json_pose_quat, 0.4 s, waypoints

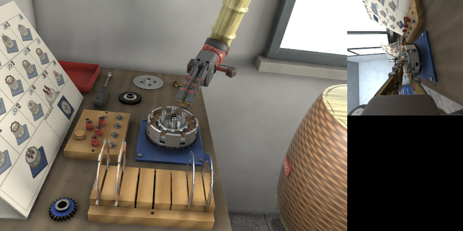R 486 -65 908, 18 95 -24, -4 -24 -97, 13. Base. Camera 432 551 1256, 11 -83 -55, -97 -20 12
{"arm": {"position": [0.486, -0.065, 0.908], "rotation": [0.613, -0.785, 0.071, -0.057], "gripper": 0.013}, "base": [0.000, 0.000, 0.000]}

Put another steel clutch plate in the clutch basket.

{"arm": {"position": [0.470, -0.054, 0.974], "rotation": [0.547, -0.809, 0.177, -0.121]}}
